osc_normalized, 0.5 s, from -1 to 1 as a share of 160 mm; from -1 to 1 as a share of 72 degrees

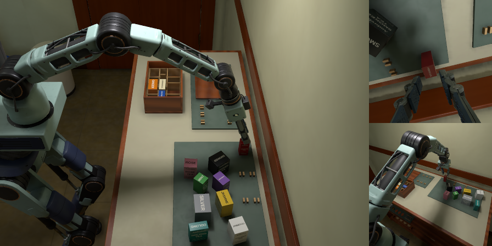R 764 3 112, 36 1 -93, -2 100 0, 39. Base. Camera 528 -906 1077, 1 71 -71, 100 -1 1

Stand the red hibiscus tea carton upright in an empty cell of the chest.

[0.000, 0.001, -0.195, 0.000, 0.000, 0.000, 0.43, 0.000, 0.000, 0.000]
